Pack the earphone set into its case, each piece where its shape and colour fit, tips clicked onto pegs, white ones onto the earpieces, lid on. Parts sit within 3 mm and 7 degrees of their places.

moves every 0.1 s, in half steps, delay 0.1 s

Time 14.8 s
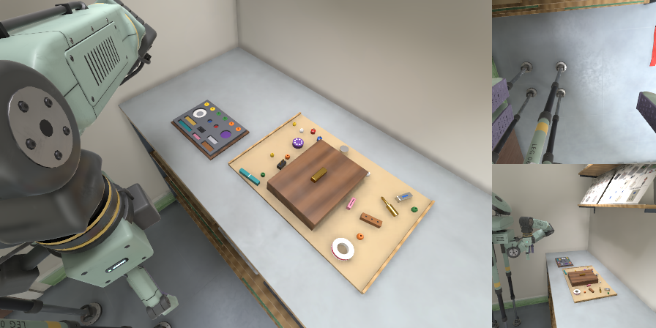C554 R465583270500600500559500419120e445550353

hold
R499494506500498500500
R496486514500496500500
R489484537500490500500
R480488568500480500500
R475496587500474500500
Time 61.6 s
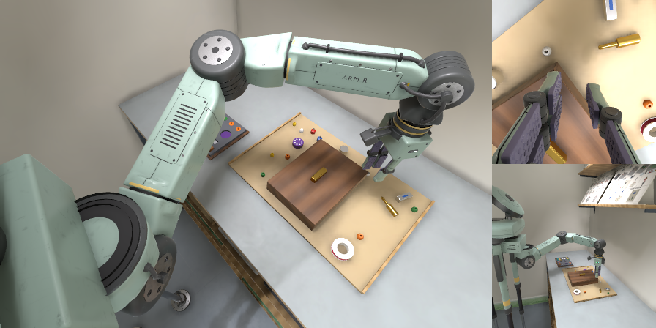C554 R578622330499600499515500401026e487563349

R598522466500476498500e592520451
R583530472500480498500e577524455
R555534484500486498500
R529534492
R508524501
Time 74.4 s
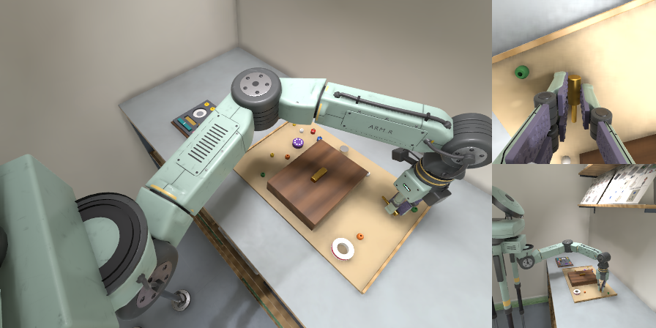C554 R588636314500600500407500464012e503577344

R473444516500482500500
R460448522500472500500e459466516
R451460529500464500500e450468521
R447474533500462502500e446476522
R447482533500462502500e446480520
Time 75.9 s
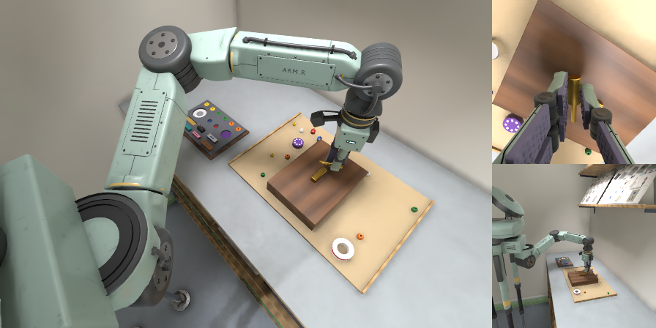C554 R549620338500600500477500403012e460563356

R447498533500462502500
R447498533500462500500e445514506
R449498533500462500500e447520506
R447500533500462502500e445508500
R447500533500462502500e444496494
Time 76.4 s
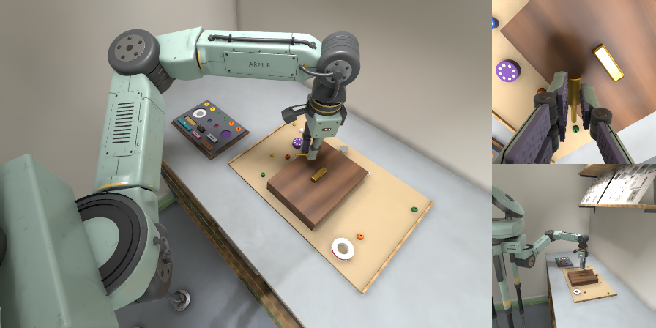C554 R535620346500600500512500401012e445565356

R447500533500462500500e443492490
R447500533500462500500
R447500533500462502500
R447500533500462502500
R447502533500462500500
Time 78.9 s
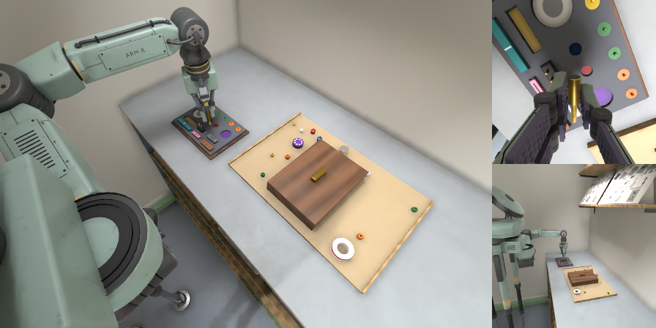C554 R464625390500600500595500531012e393567333

R469504518500478500500
R489502506
hold
hold
R480504513500484500500e497494493
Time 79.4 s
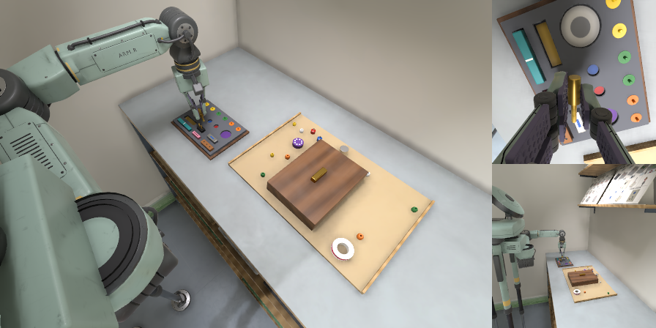C554 R460626392500600500591500541012e392568332

R458510526500468500500e492496489
R447514531500462500500e489502490
R451516529500466500500e489506492
R462518523502474500500
R473522516502482502500
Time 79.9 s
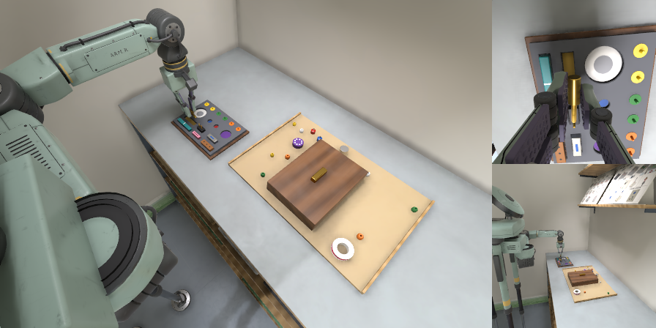C554 R449629398500600500577500563012e390568330

R487524508500490502500
R497524504
R500518500
hold
hold
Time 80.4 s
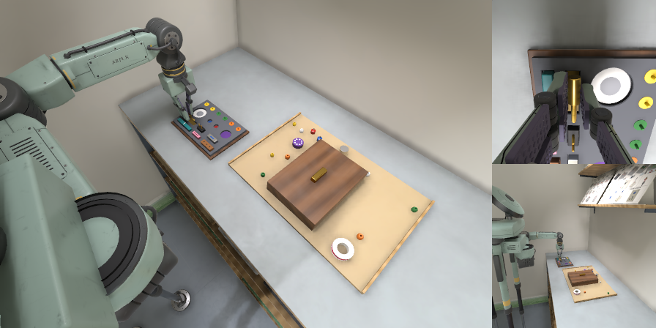C554 R447635400500600500573501568012e389571331

hold
R500506500
R500512498500500498500
R500514498
R498512500
hold
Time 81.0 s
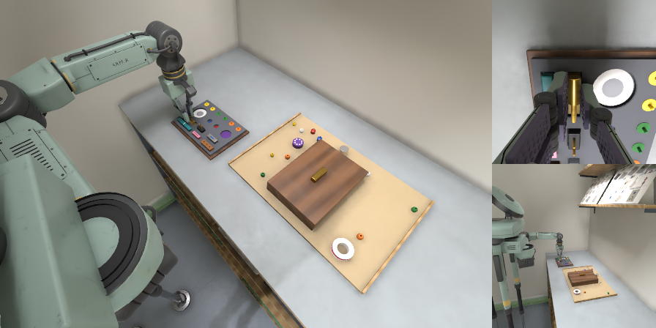C554 R447636400500600500573500568012e388572330

R500502500
hold
hold
R500500500500500500510
R500500500500500500505
hold
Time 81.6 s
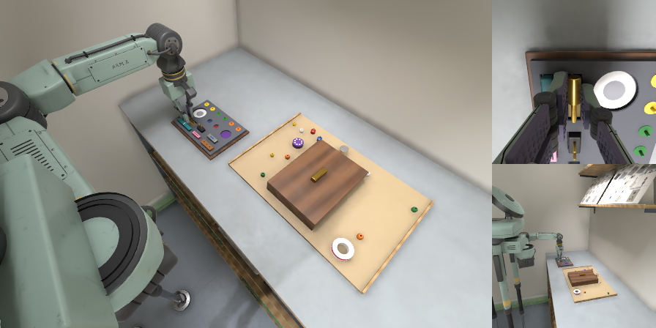C554 R446637400500600500573500568017e388572330

hold
R500494500
R500482500
R508472497
R519466495e510476501
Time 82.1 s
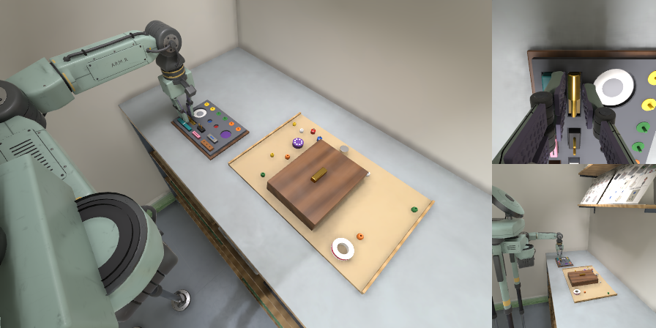C554 R447634399501600500573500568017e389571330

R542468486500500500529e519474509
R570472476e528478518
R592478469e537480526
R600482468e544478531
R602488467
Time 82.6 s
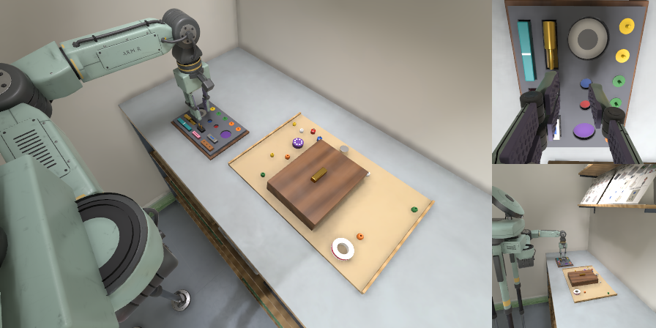C554 R463628394500600500573500568035e394566333

R602492467500500500500e548506542
R604494465e552522546
R604494467
R602498467
R604498465
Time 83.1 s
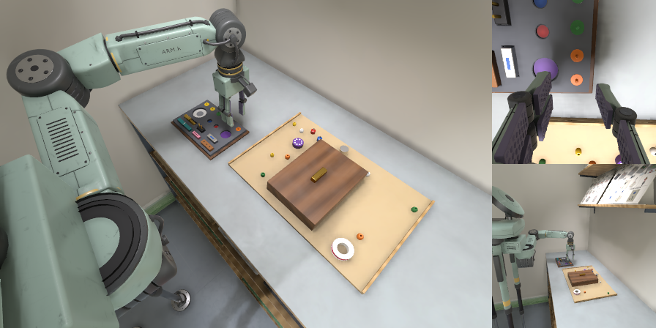C554 R494625384500600500573500568046e412566346

R600502466e572490531
R604502465
R602504467
R604508465
R595510470e582498518
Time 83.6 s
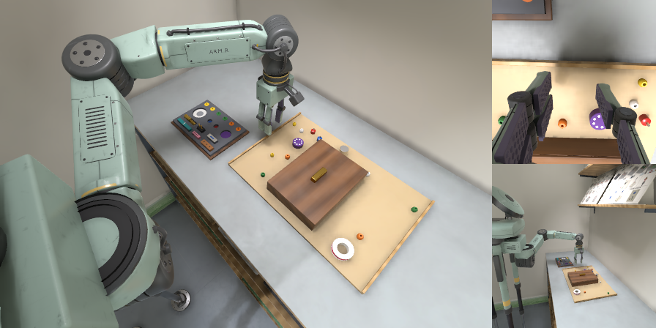C554 R521627375500600500573500568046e433566354

R589514471
R568516478
R542518486
R519512495
R507506497
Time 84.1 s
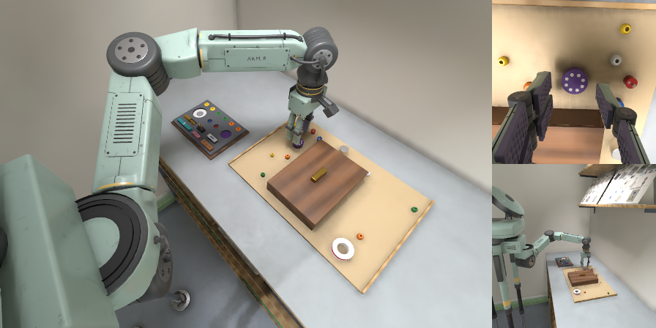C554 R536630370500600500573500568046e447567357

hold
hold
hold
R498514500
R498526502
R498534502
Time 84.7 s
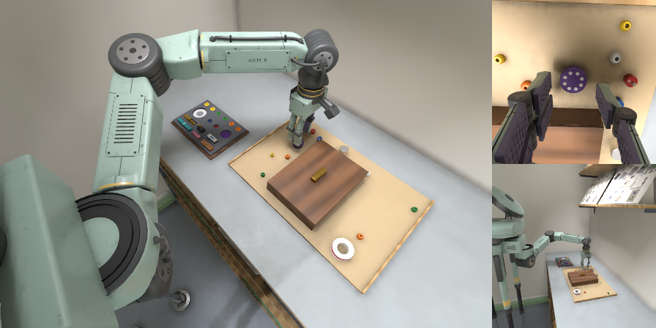C554 R536632370500600500573500568046e447568357

R500530500
R500522500
R500512500
hold
hold
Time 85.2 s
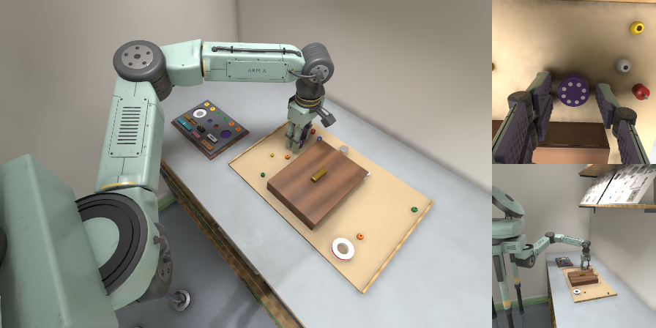C554 R536638370500600500573500568046e446571358

R500500500500500500460
R500500500500500500460
R500500500500500500460
R500500500500500500461
hold
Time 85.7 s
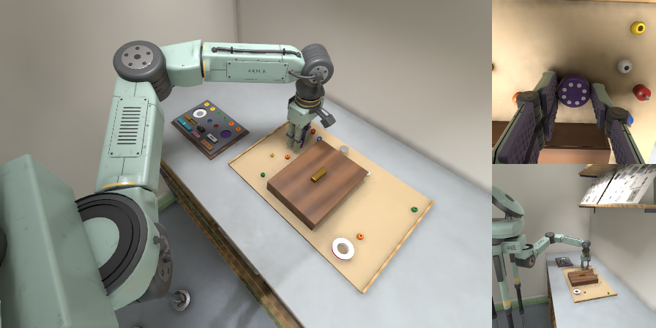C554 R536638370500600500573500568033e446571358

hold
hold
hold
hold
hold
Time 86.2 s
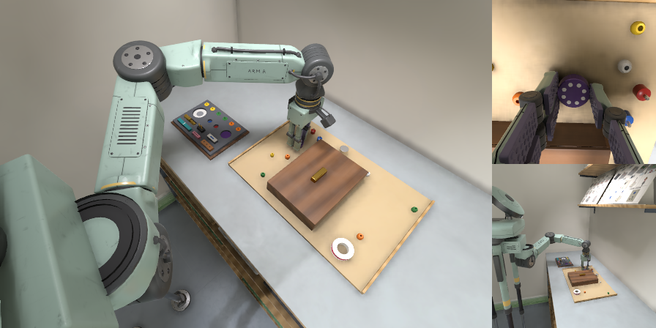C554 R536638370500600500573500568032e446571358

R500488500e501486496
R498476500
R488466502
R471464506
R442468512
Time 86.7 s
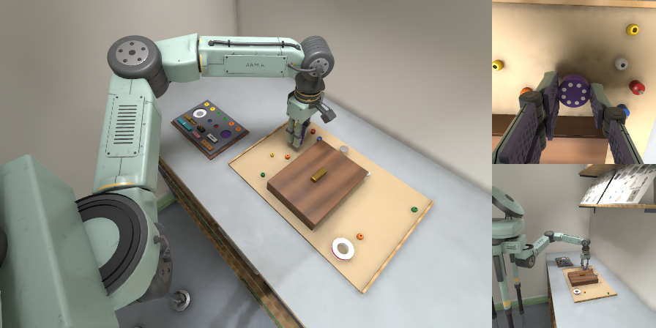C554 R533632371500600500573500568032e444567357

R417474516
R400484520e410488477
R398492519e413492473
R398496519e415500471
R396500519e416504467
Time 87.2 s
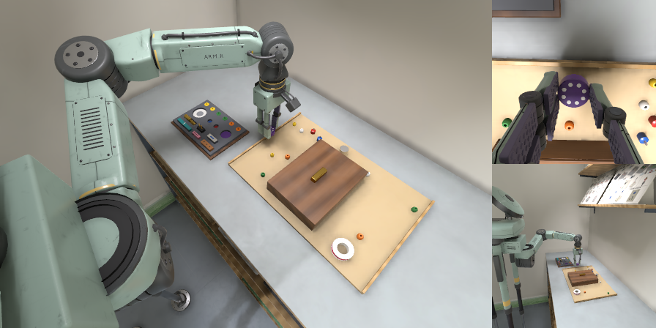C554 R508628376501600500573499568032e421565350

R398506519e418506464
R400510520e425510463
R409514517e435512464
R419520514e442512465
R446520510
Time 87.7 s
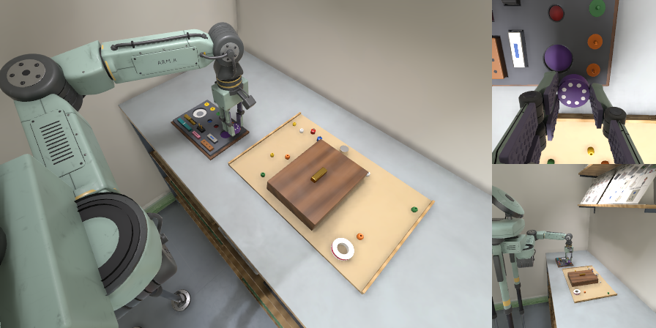C554 R483631380501600500573499568032e401568341

R471518506
R490512502
hold
hold
hold
R502506500
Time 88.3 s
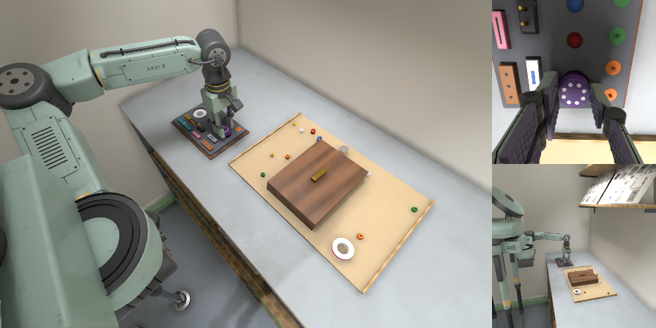C554 R479633381500600500573500568032e399570339

R502512500500502500500
R500514500
R500512500
R500512500
R500510500
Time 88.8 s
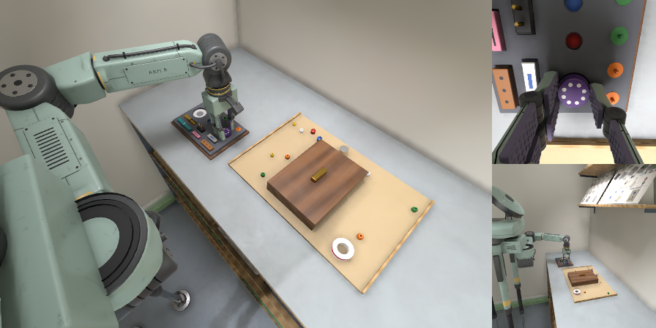C554 R479636381500600500574500567032e399571340

hold
R500502500
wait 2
R500502500500500500510
R500502500500500500506
hold
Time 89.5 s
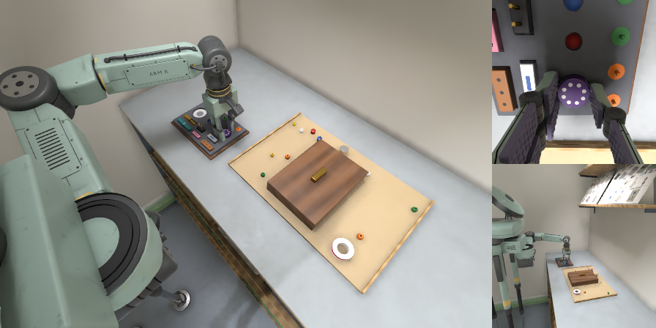C554 R479637381500600500574500567032e399572340

hold
R500492500
R500482500
R505472495
R513466484500504500500
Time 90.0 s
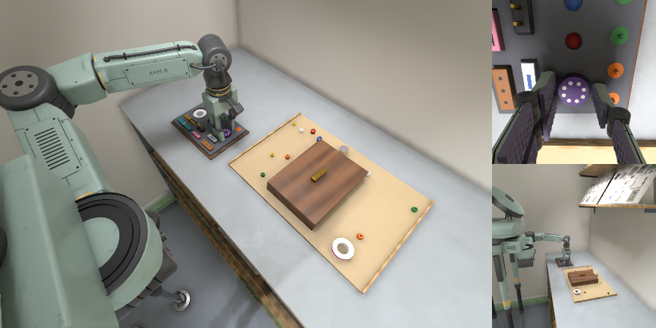C554 R479635381500600500574500567038e399570340

R530464464500510500522e514476502
R547468440500518500500e521472505
R559474426500522500500
R565478419500524500500
R567480415500524500500e541482520
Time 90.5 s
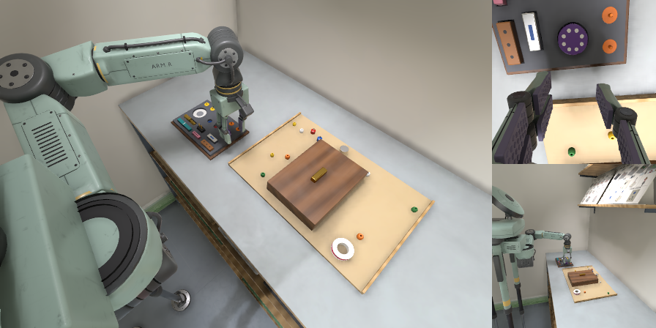C554 R489627369500600500581500558051e403566341

R570484411498526500500e549486525
R567486415498524500500e555514536
R567488415498524500500e563520540
R569490413498526500500e570504535
R570492411500526500500e581484526
